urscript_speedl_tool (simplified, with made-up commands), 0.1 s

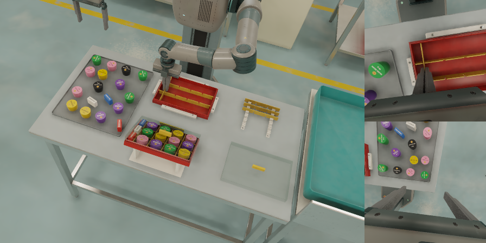R -345 1043 1294, 0 100 0, -94 0 33, 128. L 22 1255 1092, 0 100 0, 95 0 -31, 2. Base. Camera 1277, 7 81 58, 100 -8 0

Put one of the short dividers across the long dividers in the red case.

right: speedl(in_tool([0.000, 0.000, 0.000, 0.00, 0.00, 0.00]), a=5)
right: rq_move(0)
left: speedl(in_tool([-0.001, -0.003, 0.005, 0.00, 0.00, 0.00]), a=5)
left: rq_move(221)
set_base([0.000, 0.000, 0.00])
